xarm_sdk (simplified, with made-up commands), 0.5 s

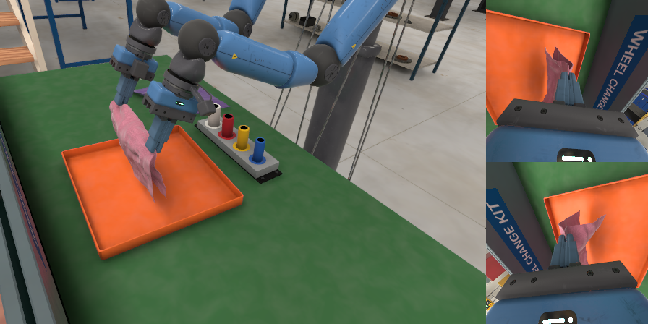R 682 -88 188, 43 -3 -90, -90 6 -43, 2. L 697 134 189, 44 -3 -90, 90 -6 44, 2. Base. Camera 913 657 569, -53 -60 -60, -79 60 10
right.set_servo_cartesian([682.0, -87.5, 187.8, -154.3, 0.0, -93.7])
right.set_gripper_position(20)
left.set_servo_cartesian([697.0, 134.1, 188.7, 154.1, 0.1, 86.1])
left.set_gripper_position(18)
base.move(0.0, 0.0, 0.0)

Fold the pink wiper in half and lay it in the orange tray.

right.set_servo_cartesian([682.2, -87.8, 187.7, -154.3, 0.0, -93.9])
right.set_gripper_position(0)
left.set_servo_cartesian([697.2, 134.2, 188.8, 154.0, 0.1, 86.1])
left.set_gripper_position(0)
base.move(0.3, -0.2, 0.0)
